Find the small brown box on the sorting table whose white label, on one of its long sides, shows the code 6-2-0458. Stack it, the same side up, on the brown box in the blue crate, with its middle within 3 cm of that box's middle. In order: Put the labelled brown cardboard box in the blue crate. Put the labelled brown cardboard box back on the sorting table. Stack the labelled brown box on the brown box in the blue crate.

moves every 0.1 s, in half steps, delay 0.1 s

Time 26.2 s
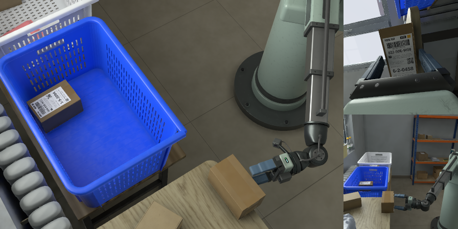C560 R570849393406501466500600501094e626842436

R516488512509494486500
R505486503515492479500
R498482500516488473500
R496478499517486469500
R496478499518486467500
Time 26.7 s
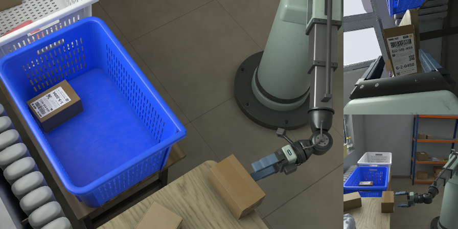C560 R573845395411521460517598512094e627831442

R494478499518488467500
R492478498518488467500
R491480496516488467500
R491482494514488466500
R491482494514488466500
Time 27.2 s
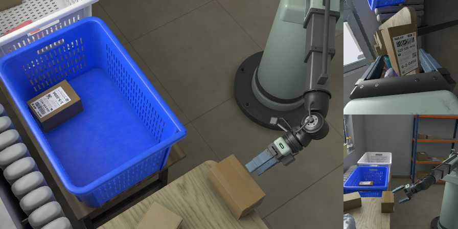C560 R571840395426551457542586529094e619810444

R487482493514488466500
R487484493514488466500
R486486491512490464500
R486488491513492462500
R482488490513492462500
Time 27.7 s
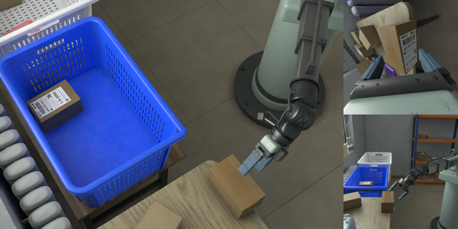C560 R568836393450576458562565543094e605794442

R484490490512492464500
R482490490510492463500
R484494488510494463500
R484496488510496463500
R480496487511496461500
